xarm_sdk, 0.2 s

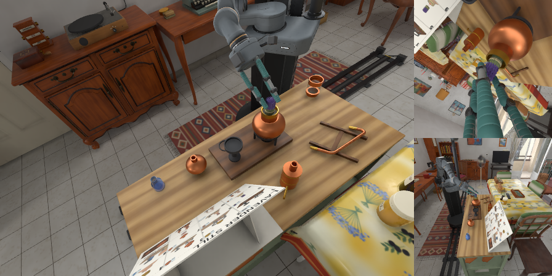R 530 165 228, 39 68 -62, -32 -53 -79, 41. Base. Camera 1034 282 722, -46 -40 -79, -47 87 -16
arm.set_servo_cartesian([530.3, 165.1, 228.5, -128.1, 0.4, -30.3])
arm.set_gripper_position(269)
base.move(0.0, 0.0, 0.0)

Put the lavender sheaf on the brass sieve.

arm.set_servo_cartesian([529.0, 165.8, 225.6, -128.7, 0.3, -30.3])
arm.set_gripper_position(349)
base.move(0.1, -0.1, 0.0)
